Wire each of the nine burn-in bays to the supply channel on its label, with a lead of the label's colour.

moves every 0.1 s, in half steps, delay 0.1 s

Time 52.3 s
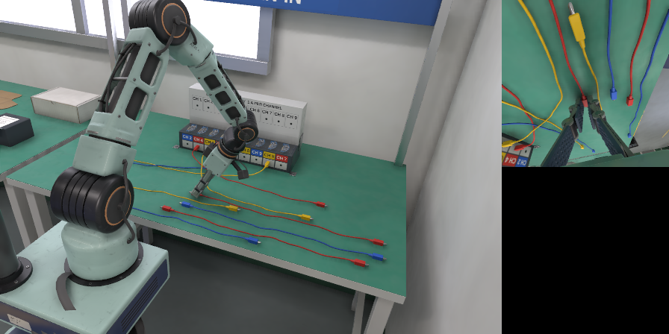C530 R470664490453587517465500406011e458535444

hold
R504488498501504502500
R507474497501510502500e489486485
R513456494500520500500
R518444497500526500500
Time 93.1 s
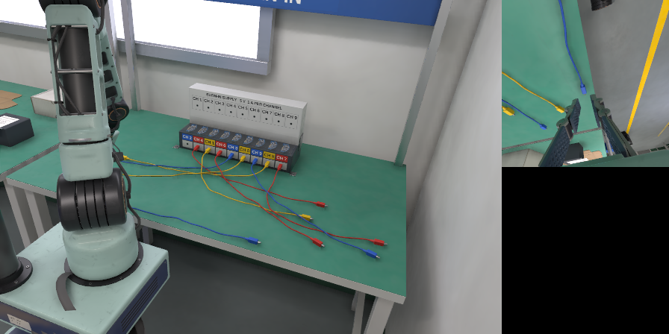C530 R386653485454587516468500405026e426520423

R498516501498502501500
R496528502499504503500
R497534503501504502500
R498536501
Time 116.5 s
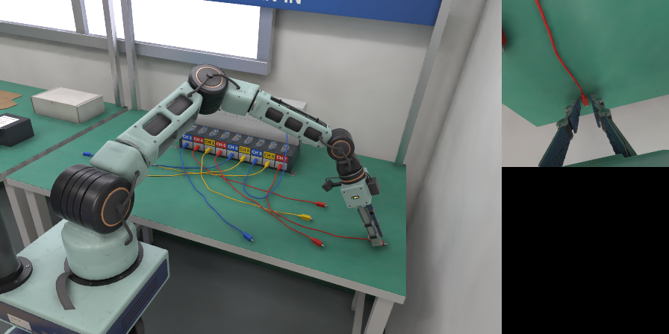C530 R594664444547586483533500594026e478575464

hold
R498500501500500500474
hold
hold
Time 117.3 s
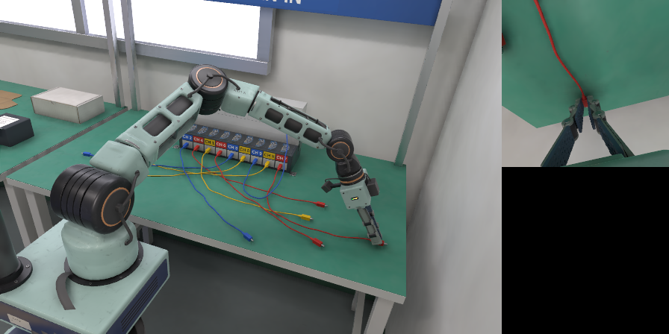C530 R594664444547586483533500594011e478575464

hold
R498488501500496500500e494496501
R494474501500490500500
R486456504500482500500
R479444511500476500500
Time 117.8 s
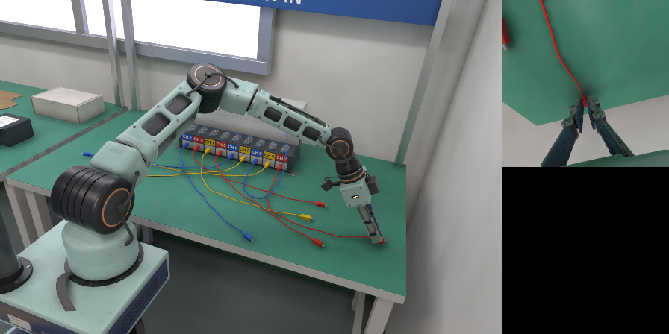C530 R593660444548586486529500596011e476570463

R467446530498474501500
R456454545498474501500
R448462562500474500500
R439462570500472500500e440454498
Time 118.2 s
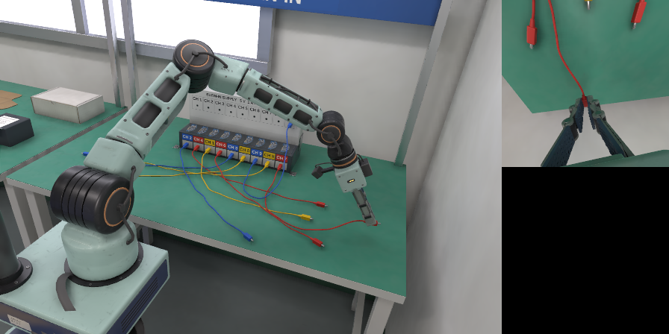C530 R586649452550586495509500600011e466556460

R434464574498472501500
R437464575498472501500
R439464575501472502500
R439464575501472502500
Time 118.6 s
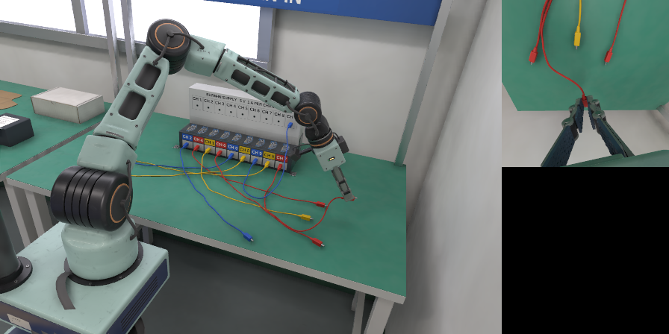C530 R572641468550586506488501599011e453547458

R437464575501472502500
R437464575500472500500e453474483
R437462575500472500500e456478484
R437464577500470500500e462478482
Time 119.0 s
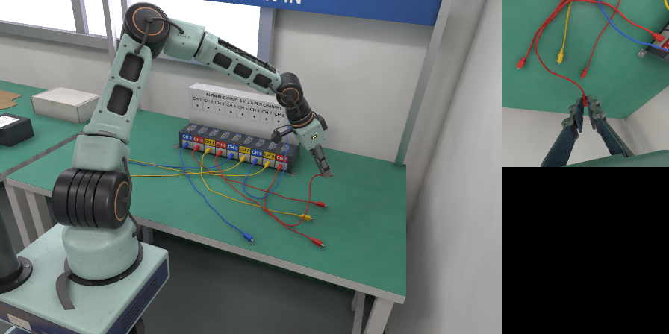C530 R558633484548586516467500594011e443541454

R437464577501470502500e466478482
R436466578501470502500
R437474577500472500500
R436480578500470500500
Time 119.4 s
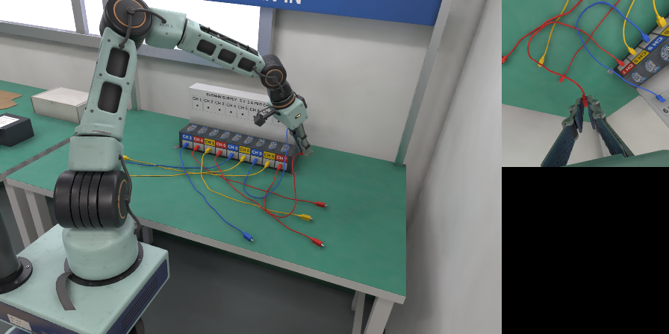C530 R544626501543587526447500585011e436537451

R433488581500470500500
R433492581501470502500e488498497
R435498581501470502500e490502502
R436498580500468500500e493504505
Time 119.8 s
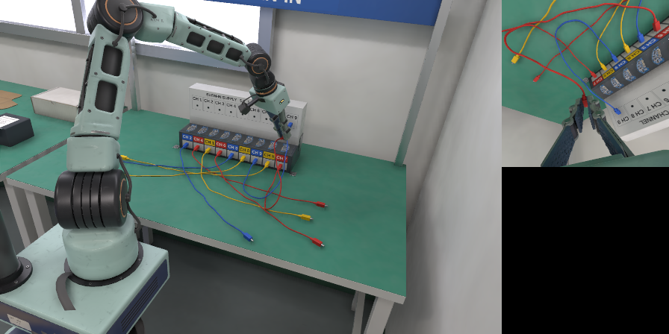C530 R530623519535587535430500571011e433536450

R436498580502468499500e496504506
R437498577503470501500
R452502571501474502500
R476508560500476500500
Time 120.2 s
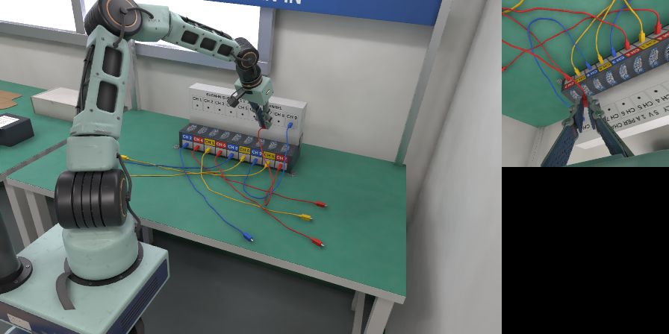C530 R516623536527587542415500553011e433538453

R497518554500478500500
R512520547503480501500
R516518537503482501500
R515512524502488499500
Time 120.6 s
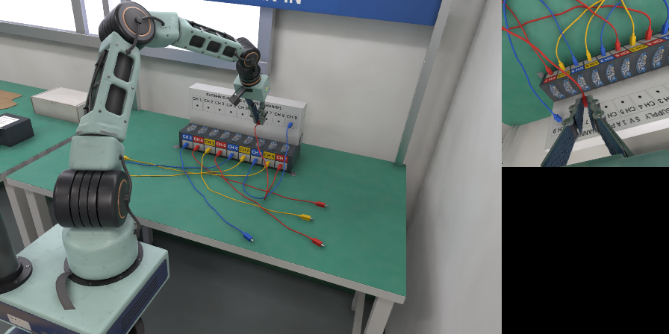C530 R516627547519587545408500539011e441544458

R508506514500494500500
hold
hold
R500500500
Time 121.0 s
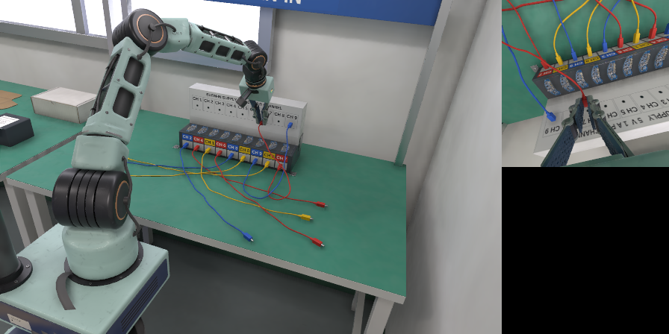C530 R518628550517587546406500535011e443545459

hold
hold
hold
hold
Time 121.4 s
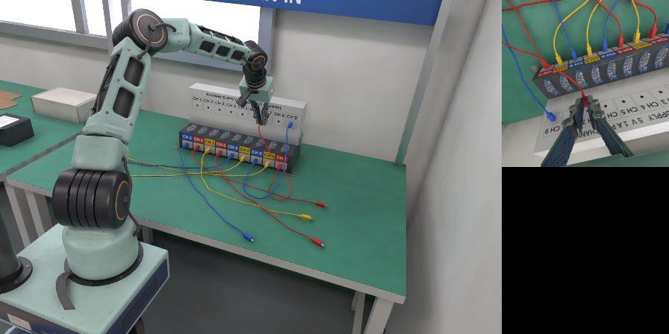C530 R518628550517587546406500535011e443546459

hold
R505500507
R510500513502500499500
R510500518
R508498518
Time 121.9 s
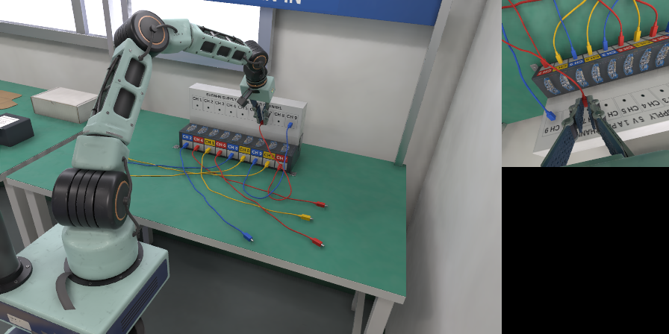C530 R519628552517587547406500535011e445547460

R507500521
R508500525
R510498528
R511498530
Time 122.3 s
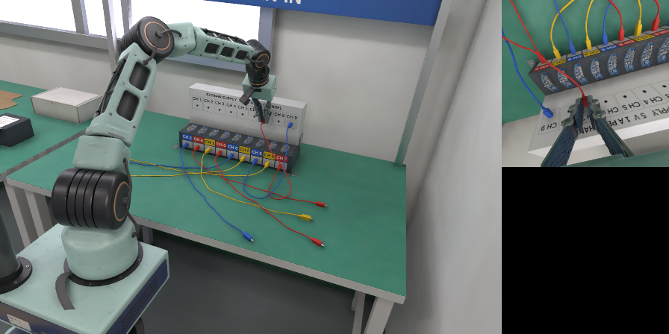C530 R520628555517588545406500535011e448551463

R511500530
R507498521
R505498511
R501498502e484490494
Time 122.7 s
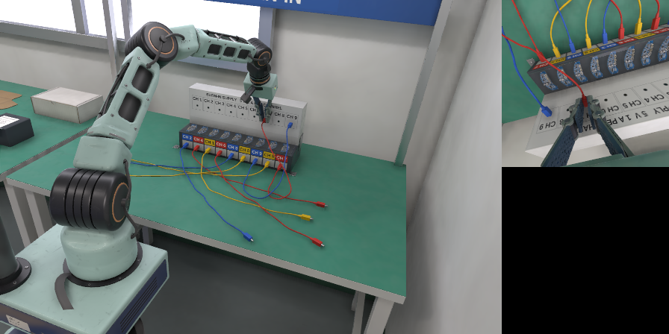C530 R520628556516588544406500535011e448552463

R499498498e487492495
R499498498
R499498498
hold
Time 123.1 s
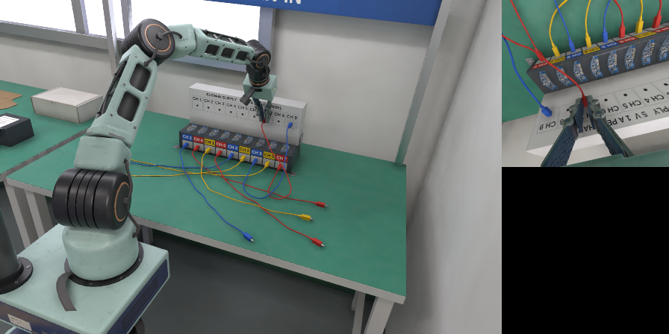C530 R520628556517587547406500535011e446551462

hold
R499498498500500500515
hold
hold
hold
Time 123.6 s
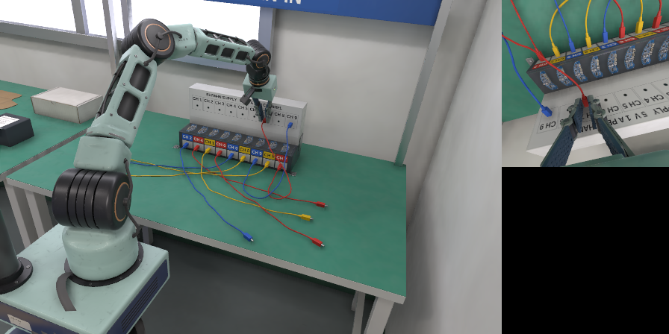C530 R520628555517587547406500535024e446551462

R500500500
hold
R498494496
R497484493500504500500
R498472479500510500500
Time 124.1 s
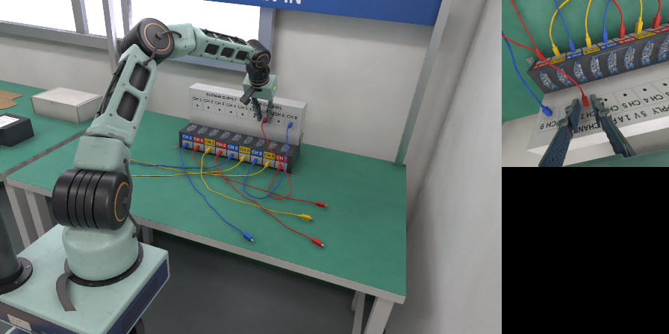C530 R520627555517587547406500535026e445550461

R501468462500520500500
R507474447500528500500
R513488434500534500500
R518500427498536501500
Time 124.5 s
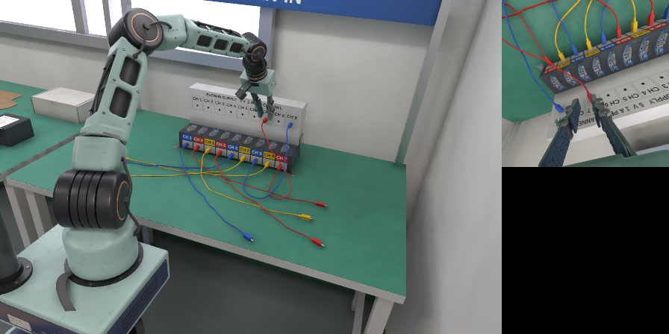C530 R521621546525586544414500550026e438543457

R521502428498536501500e459490491
R523504427498538501500
R521504428498538501500
R521502428497538499500
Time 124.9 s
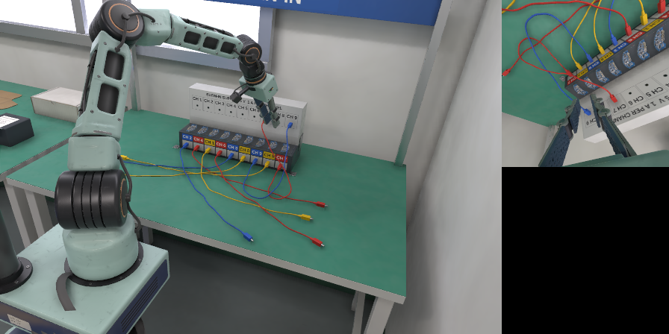C530 R525622530536587535431499572026e430541455

R521502428497538499500
R519504429500538500500
R521504428500538500500
R522504425498538501500e476520515
